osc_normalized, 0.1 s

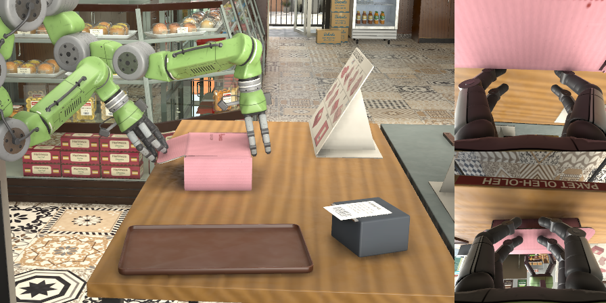R 376 -9 72, 62 0 -79, 0 100 0, 26, tips 19 -21 147, 18 21 146, -18 20 146, -18 -21 146. L 642 28 78, 17 0 -98, -1 100 0, 79, tips 18 47 146, 18 -48 147, -18 -48 146, -18 47 147. Base. Camera 542 -1813 571, 1 96 -27, 100 -1 0

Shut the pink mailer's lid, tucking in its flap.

[0.013, 0.000, -0.032, 0.001, -0.101, 0.000, 0.58, 0.000, 0.000, 0.000, 0.000, 0.000, 0.000, 0.000, 0.007, 0.004, 0.000, 0.000, 0.000, -0.005, 0.005, 0.002, 0.000, 0.000, 0.000, -0.26, 0.000, 0.000, 0.000, 0.000, 0.000, 0.000, 0.000, 0.000, 0.000, 0.000, 0.000, 0.000, 0.000, 0.000, 0.000]
